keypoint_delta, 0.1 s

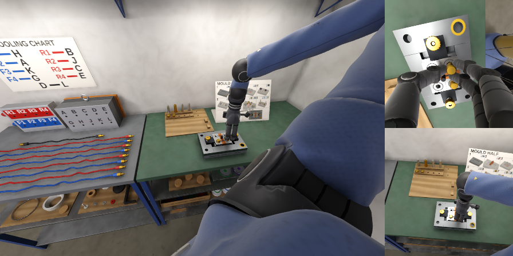R 206 512 536, 0 100 -7, -10 -7 -99, 7, tips 0 -15 175, 15 17 177, -15 11 176. Base. Head -44 40. Camera 608, 0 65 76, 100 0 0

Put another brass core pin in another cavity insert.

R499507501499499493500500506t500524487i500474488m500488495 B500500500 E500500
